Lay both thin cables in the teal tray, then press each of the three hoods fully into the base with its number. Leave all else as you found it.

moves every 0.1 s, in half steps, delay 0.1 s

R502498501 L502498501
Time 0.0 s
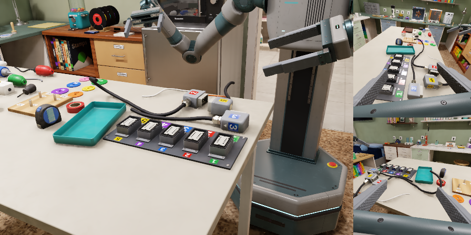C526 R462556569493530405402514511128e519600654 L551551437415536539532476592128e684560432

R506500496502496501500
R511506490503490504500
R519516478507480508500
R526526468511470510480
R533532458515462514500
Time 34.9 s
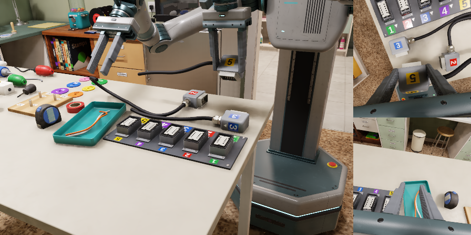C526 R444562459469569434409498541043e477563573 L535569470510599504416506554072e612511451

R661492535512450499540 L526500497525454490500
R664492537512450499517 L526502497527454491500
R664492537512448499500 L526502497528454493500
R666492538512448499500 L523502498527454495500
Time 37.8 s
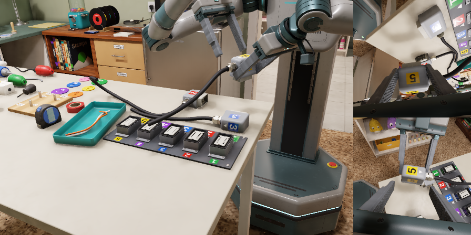C526 R538559483532582453418500443090e478559565 L547572471460571559417501444072e658538429

R511520490
R520542476
R528562465
R530568461
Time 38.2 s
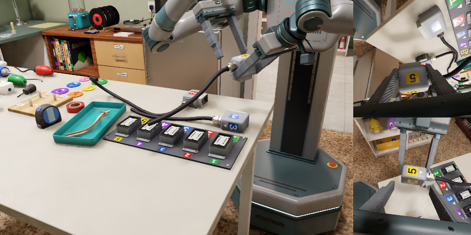C526 R540563481532582453418500443090e480562563 L547572471460571559417501444072e657538429

R525558467
R518542476
R511524486 L502496501
hold
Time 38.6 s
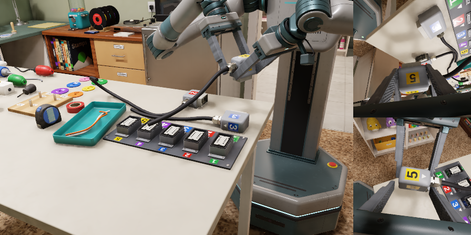C526 R544572475533582453418500443090e482568561 L547572471460571559417501444072e657538429

hold
hold
hold
R504498502502500501460
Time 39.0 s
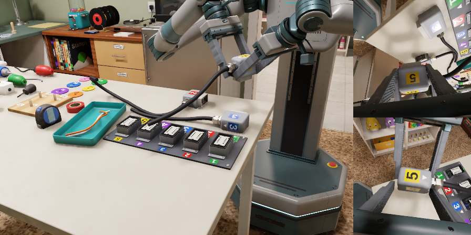C526 R544573475532582453418500443090e483568561 L547572470460571559417501444072e657538429

R504498502502500501460
R504498502500500500460
R504498502500500500490
R504498502500500500490
R502498501500500500490
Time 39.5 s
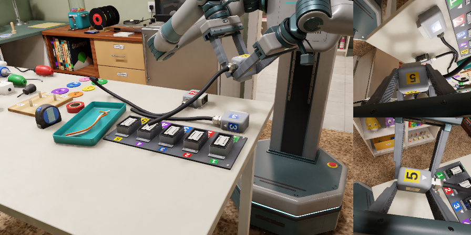C526 R544573475532582453417500444072e483568561 L547572470461571559417501444072e657538429

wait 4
L502498501499498502518
hold
hold
L504500502500500500500
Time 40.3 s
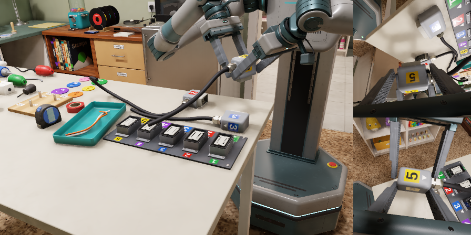C526 R544573475532583454417501444072e483568561 L547572470460571559418500443090e658538429

L507490495
L516474481
L530452461
L548434441
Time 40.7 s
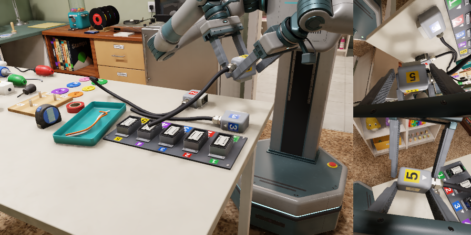C526 R544573475532583454417501444072e483568561 L548570469460571559418501443090e659536429

R504494502 L571432426
R504488502 L594448419
R501484503499506502500 L601468424
R499478502499512502500 L594484439
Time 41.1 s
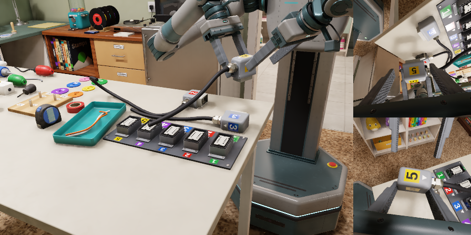C526 R544573475532582454417501444072e483567561 L559561457460570558418500443090e670532427

R497478501499522502500 L568492460
R493478501499532502500 L541496480
R491482500499540502500
R490486502499546502500
